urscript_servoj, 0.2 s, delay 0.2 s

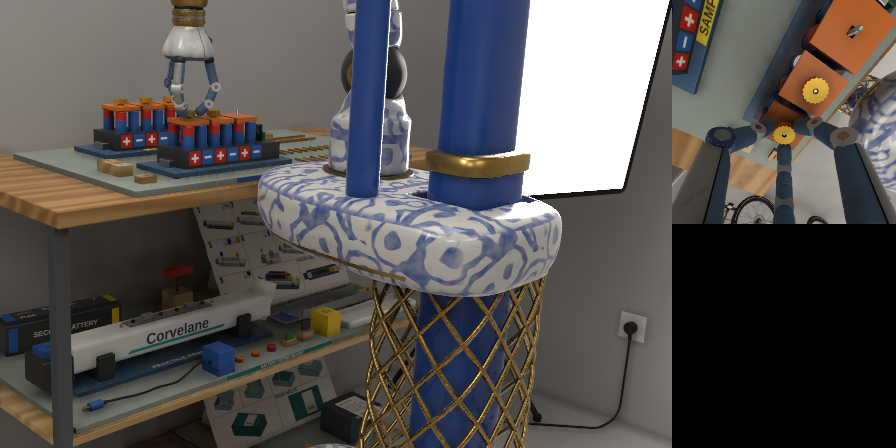R joints -12 7 13 121 -2 52 -154, 382 146 990, 0 0 -100, -100 -2 0, 27, tips 0 -21 147, 19 11 147, -18 11 147. Torso joints 518. Base. Camera -907 1133 1186, 65 -72 -24, -73 -68 5
servoj([-0.2147, 0.1157, 0.2283, 2.1126, -0.0387, 0.9138, -2.6947])
rq_move(207)
set_thumb([0.000, -0.021, 0.147])
set_index([0.019, 0.011, 0.147])
set_middle([-0.018, 0.011, 0.147])
set_torso([0.518])
set_base([0.000, 0.000, 0.0000])

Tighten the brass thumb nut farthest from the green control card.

servoj([-0.2199, 0.1169, 0.2228, 2.1104, -0.0374, 0.9166, -2.5918])
rq_move(242)
set_thumb([0.000, -0.014, 0.144])
set_index([0.011, 0.006, 0.143])
set_middle([-0.010, 0.006, 0.144])
